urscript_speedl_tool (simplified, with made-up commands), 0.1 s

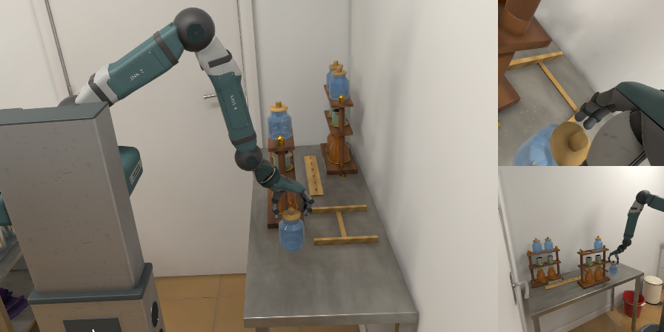R 62 722 1164, -1 100 0, 98 1 21, 67, tips 15 5 124, 24 88 125, 7 88 126. Base. Camera 847, -4 43 90, 100 9 0

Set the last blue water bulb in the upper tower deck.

speedl(in_tool([-0.001, 0.004, 0.051, 0.00, 0.00, 0.00]), a=5)
rq_move(76)
set_thumb([0.000, 0.000, 0.000])
set_index([0.000, 0.000, 0.000])
set_middle([0.000, 0.000, 0.000])
set_base([0.000, 0.000, 0.00])
